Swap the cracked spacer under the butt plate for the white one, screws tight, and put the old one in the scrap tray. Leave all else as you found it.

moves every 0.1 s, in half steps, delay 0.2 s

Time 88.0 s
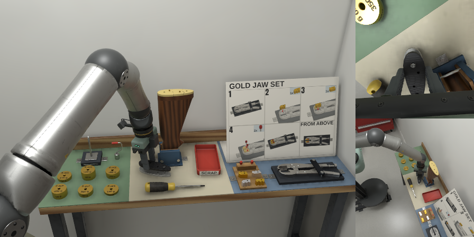C530 R470699505510599496537500593041e457580440

R497512500
R500510500
R500506500
R500502500
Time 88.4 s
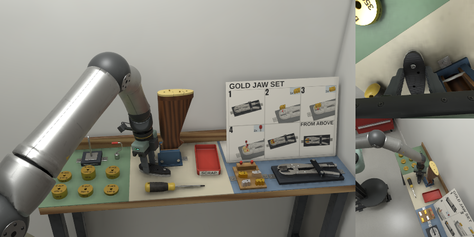C530 R470702504510599496537500593041e457582441

hold
hold
R500500500500500500510
hold
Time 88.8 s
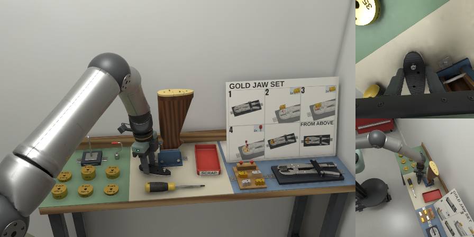C530 R470703504510599496537500593041e457582441

hold
hold
R500484500
R500456500
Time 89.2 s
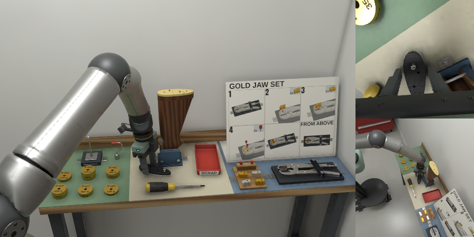C530 R470703504510599496537500593051e457582441

R498428499
R497412495
R495402493e496440463
R493400492
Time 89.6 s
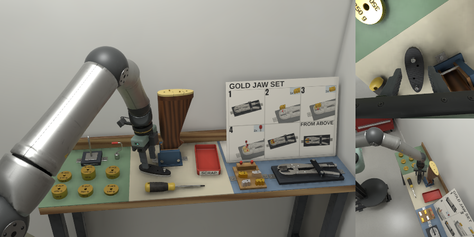C530 R470691504510599496537500593051e455573437

R497402495499498502500
R497402497499496502500
R501400498500492500500
R506400499498486499500e494460467
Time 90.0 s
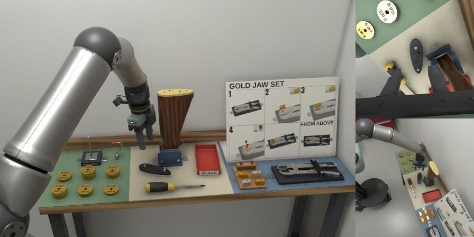C530 R469669503510599496536500593051e453561429

R507400501498480499500e497466469
R507402503498480499500e494470469
R509402508498480499500
R518404512500478497500
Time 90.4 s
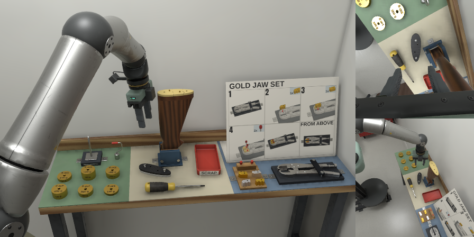C530 R470647503511599497525500597051e452552421

R534420525500476497503
R553444543498476499500
R569474558500476500500
R574494564501478498500
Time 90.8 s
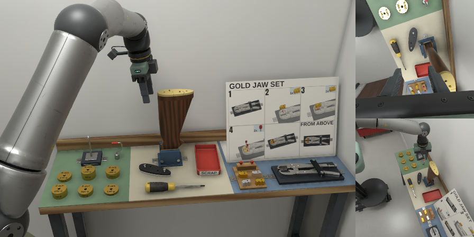C530 R475628507513599499508500600054e452553422

R564510554500484497500
R542528537500490497500
R523528519501494498500
hold
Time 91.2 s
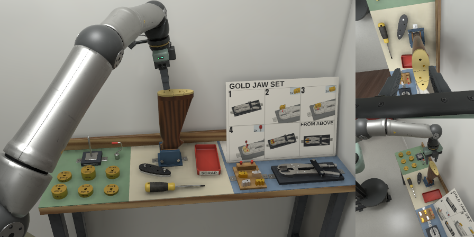C530 R489627519513599501493500600054e457568433

R502504501
hold
hold
R500514503
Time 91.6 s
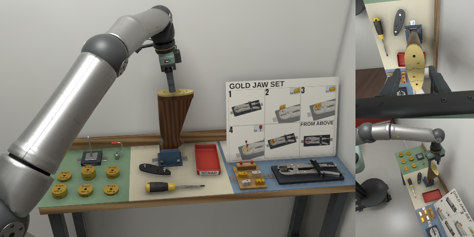C530 R491630521514599501491500600054e457569433

R500526503
R500526503
R500514500
R500508500
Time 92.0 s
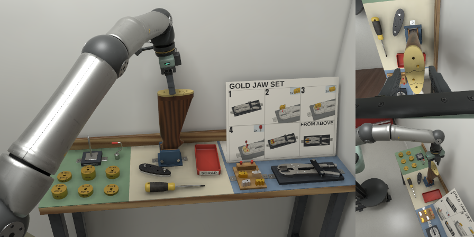C530 R491633521514599501492500600054e457570434

R500504500500500500460
R500500500500500500460
R500500500500500500460
R500500500500500500490
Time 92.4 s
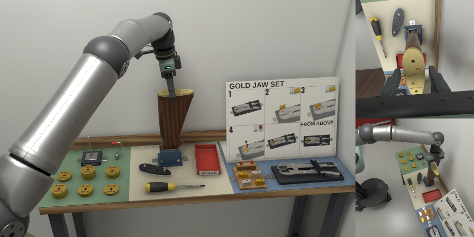C530 R491635521514599501492500600041e458570434

R500500500500500500490
R500496500500500500490e506504499
R500492500e506504499
R500490500e502500501
R500484500
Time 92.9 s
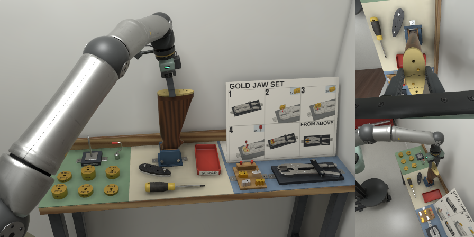C530 R491634521514599501491500600040e458571433

R500478500
R504472498500498500500
R520470491500486500500
R543472481500472500500
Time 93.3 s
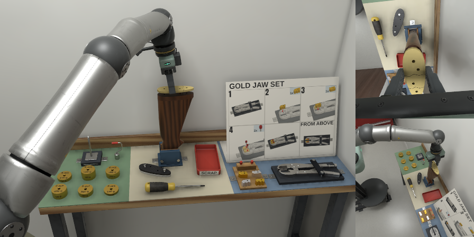C530 R491630521514599502491500600040e458570433

R572484468500454500500
R590496462500440500500
R594510460500434500500
R587524465500430500500
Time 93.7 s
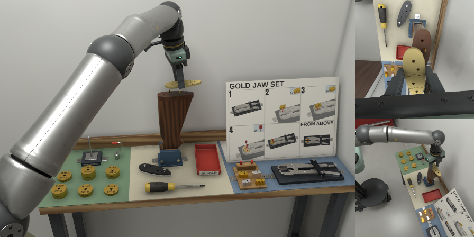C530 R503626516513599505465500594040e465569427

R568546473498428499500
R549570480498428499500e550534476
R528592491500430500500
R514604498500432500500
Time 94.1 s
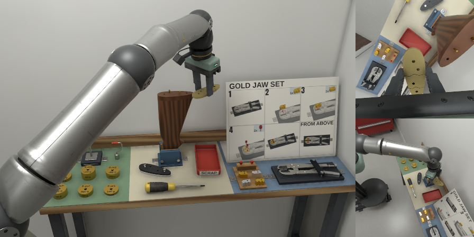C530 R521636509508599511418500557040e476575422

R504610501500432500500
R502610501500436500500
R504610501501456498500
R502608501501478498500
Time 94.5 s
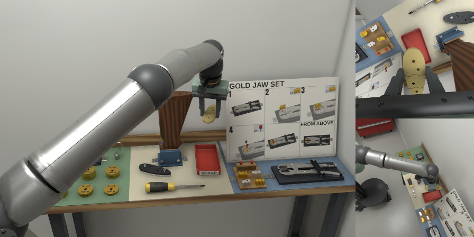C530 R523656509502599513401500515040e484586421

R500608500500492500500e516560505
R502606501
R502590501
R499564502
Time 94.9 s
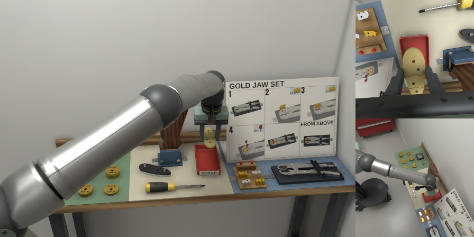C530 R524681509500599513400500499040e487599423

R500534500
R500510500
hold
hold
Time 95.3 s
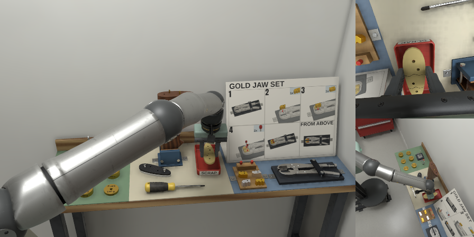C530 R524693509500599514400500499040e487604424

R497518513
R496538525
R497546520
R501540506
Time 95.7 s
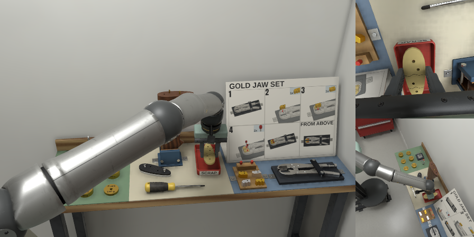C530 R523695511500599514400500499040e485609427

R501530498
R500520500500498500510
R500508500500498500508
hold
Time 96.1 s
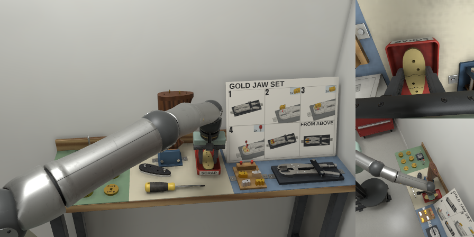C530 R523703512500599514400500499040e484615429

hold
hold
hold
R500474487
R501446473500502500506
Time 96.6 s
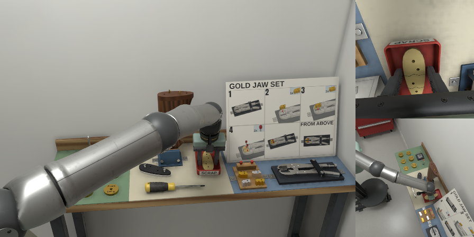C530 R523704512500599514400500499048e484615429

R499430460500512500500
R486438453500526500500e520410449
R468456457500544500500e504412460
R452478464499558502500
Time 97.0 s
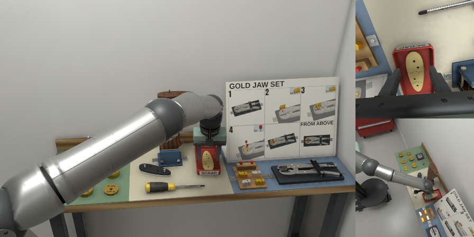C530 R522691505502599514400501509054e488597420

R437494480499564502500
R429500489499566502500
R427500492499566502500
R424502493499566502500
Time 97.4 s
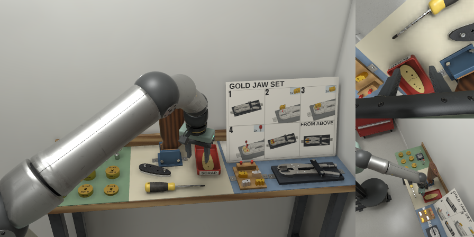C530 R509688499507599511415500553054e482581420

R425502491499566502500
R425502491499566502500
R424502493499566502500e446472529
R425502494499566502500
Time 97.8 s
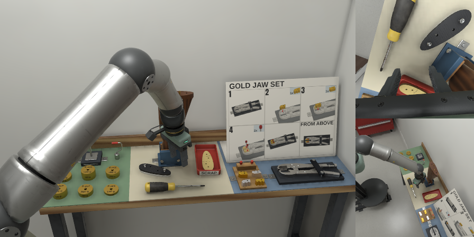C530 R493689497511599506451500587054e469572427

R430504498499566502500
R433506507499566502500
R445510527500566503500
R458516543502562501500
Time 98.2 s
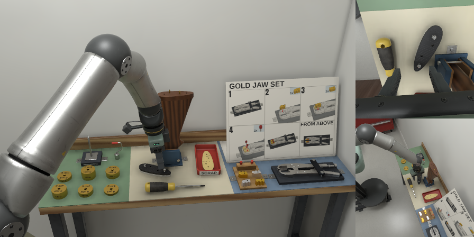C530 R477690497511599500500500600054e456568433

R473528537500544500500
R484532523500524500500
R497522510500510500500
hold
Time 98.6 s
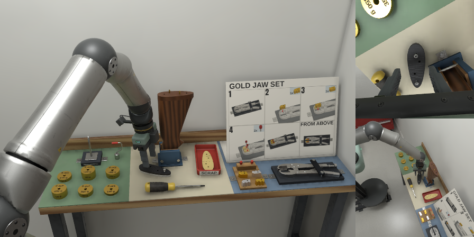C530 R470695504510599496534500594054e449575441

hold
hold
R500520500500500500497
R497538500
R497538500e512526507
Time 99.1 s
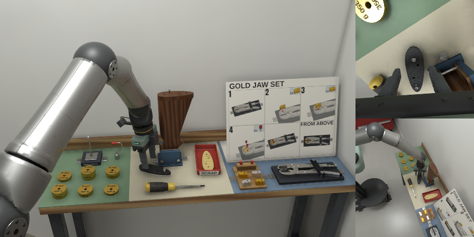C530 R470696504510599496535500594054e449577442

R500526500e509518505
R503518500
R500512500
R500506500
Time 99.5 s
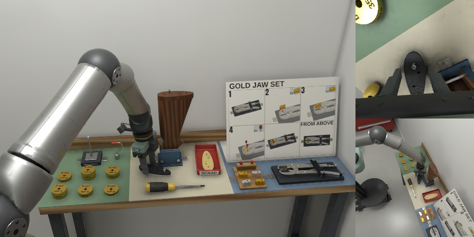C530 R470704504510599496535500594051e451582444

hold
R499500502500500500460
R500500500500500500460
R500500500500500500460
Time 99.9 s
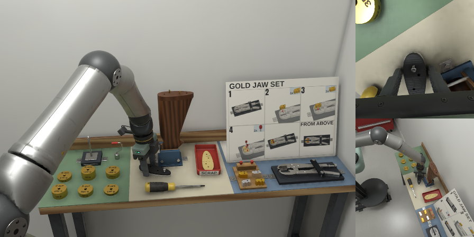C530 R470705504510599496535500594051e451582444

R500500500500500500490
R500494500500500500490
R500470500500500500490
R498438499
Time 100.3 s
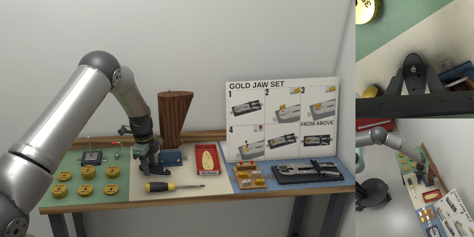C530 R470705504510599496535500594041e451582444

R498414496
R497402495
R495396493
R495396493e494442459
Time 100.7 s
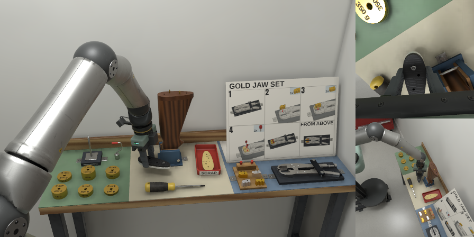C530 R470690504510599496535500594041e449570439

R497398495500498500500
R501398496499494502500
R500398500499488502500
R503398503500482500500
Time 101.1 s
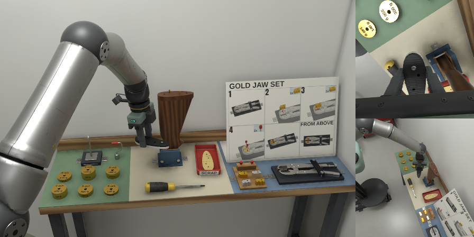C530 R469667502510599497534500594041e447558430

R506398502500480500500
R507398503500480500500
R511400509500480500500e502480476
R520406516500480500500e508492486
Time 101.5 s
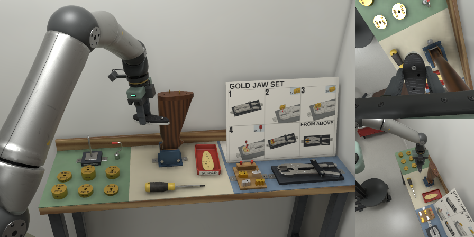C530 R470645503510599498521500598041e445550422

R539428534498478499500e517518511
R558454552498476499500
R571482565500478500500
R571500565500480500500
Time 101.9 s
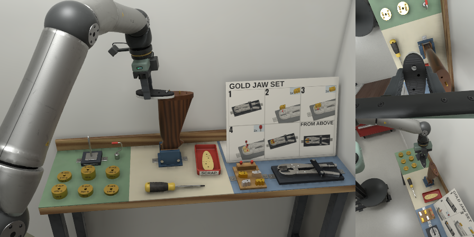C530 R476626508511599499504500600041e448553424

R549524547500486500500
R527536524
R511524509
R503508503501500498500
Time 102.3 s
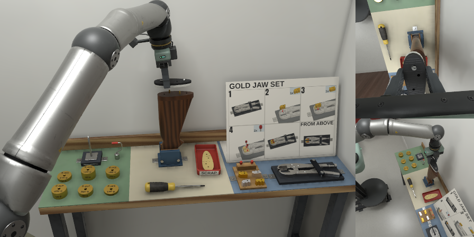C530 R488628520510600500492501600041e454568435

hold
hold
hold
R500504500
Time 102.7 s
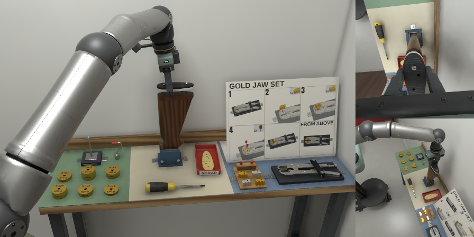C530 R489630521510599501492500600041e454569435

R500508500500498500500
R500510500
R500508500
R500508500
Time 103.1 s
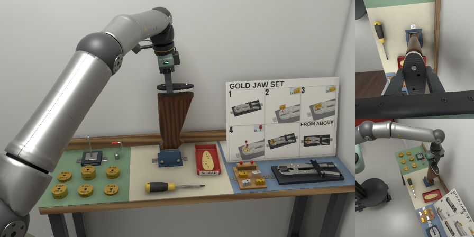C530 R489632521510599501491500600041e454569435

R500510500
R500512500
R500512500
hold
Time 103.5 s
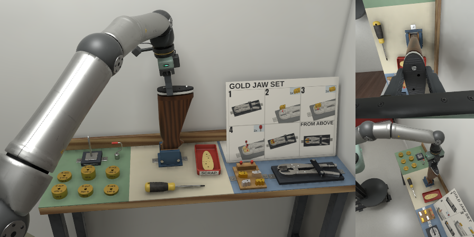C530 R489634521510599501491500600041e454569435

hold
R500502500500500500510
R500502500500500500509
hold
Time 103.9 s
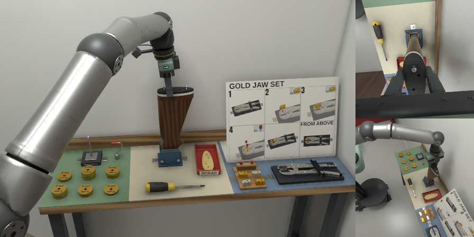C530 R489635521511599501491500600041e454569435

hold
R500498500500492500500
R500486500496452499500
R500472500490410500500
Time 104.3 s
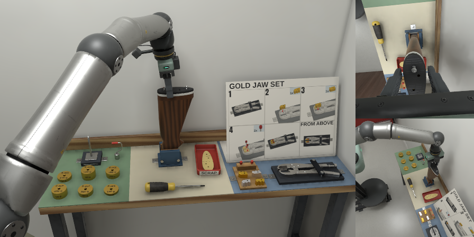C530 R489635521510599501488500599050e454569435

R498464499487392500500
R497468500487390500468
R496480499489388501500e518506494
R496494499489388504500
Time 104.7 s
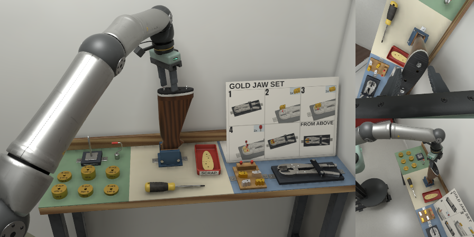C530 R489628521510599501424507564029e456569434

R493500499491388505500
R487500500492388507500
R488502498492386507500
R491502498495388506500
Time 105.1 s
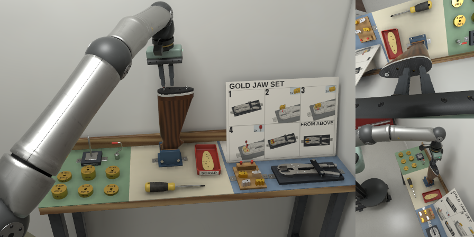C530 R487627521506600501402506484018e459571433

R490500500497388507500
R490500500498386506500
R496506502497388503500e514516496
R498508499500388500500
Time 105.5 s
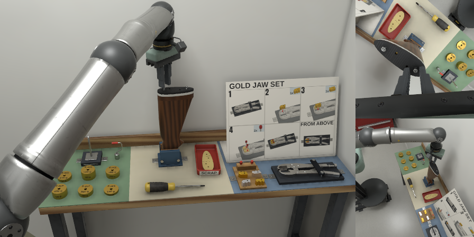C530 R485628520500600500448500414018e462573433

R500510500500386500500
R500510500500386500500
R500510500500388500500
R500506500500396500500
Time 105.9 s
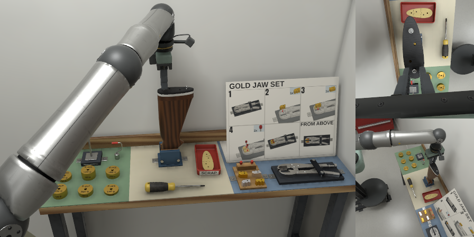C530 R485630520500600500531500405018e465575432

R500502500500436500500
R500502500500478500500
R500500500500496500500
hold
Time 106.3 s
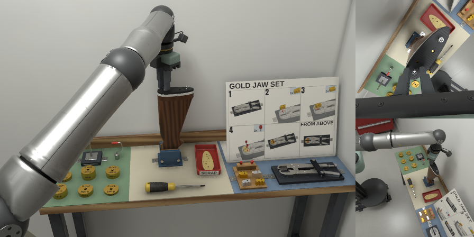C530 R485631520500600500573500432018e466576432

hold
R500502500500502500482
R500502500500510500500
R500502500500550500500e501502498
